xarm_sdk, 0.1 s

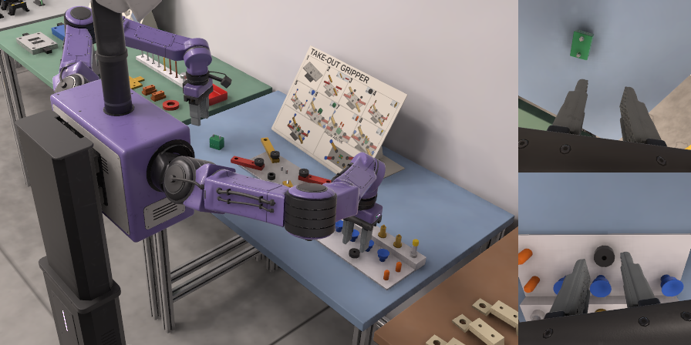R 435 -408 903, 0 1 -100, -17 98 1, 38. L 444 241 971, 1 0 -100, -91 -42 0, 40. Base. Camera -562 -1171 1938, 55 62 -56, 75 -66 1
right.set_servo_cartesian([434.9, -408.3, 902.9, 179.3, 0.2, -170.0])
right.set_gripper_position(345)
left.set_servo_cartesian([443.9, 241.4, 971.1, -179.7, -0.2, -65.4])
left.set_gripper_position(364)
base.move(0.0, 0.0, 0.0)

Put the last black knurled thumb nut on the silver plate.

right.set_servo_cartesian([434.9, -408.9, 901.1, 179.8, 0.1, -170.1])
left.set_servo_cartesian([444.1, 242.2, 970.8, -179.8, -0.2, -65.4])
base.move(0.2, 0.0, 0.0)
